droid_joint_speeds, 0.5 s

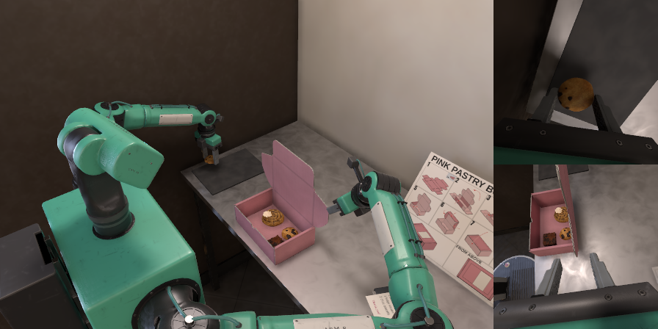R joints 82 32 -80 89 107 -62 -39, 646 -18 240, 0 64 -77, 100 0 0, 45. L joints 83 71 -103 73 93 -71 15, 571 635 66, 0 1 -100, 22 -98 -1, 56. Torso joints 658. Base. Camera -17 -638 1083, 41 68 -61, 83 -55 -7

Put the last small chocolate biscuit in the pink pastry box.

[0.00, 0.00, 0.00, 0.00, 0.00, 0.00, 0.00, 0.59, 0.03, 0.02, 0.02, 0.03, -0.01, -0.05, 0.01, 0.52, 0.000, 0.000, 0.000, 0.000]
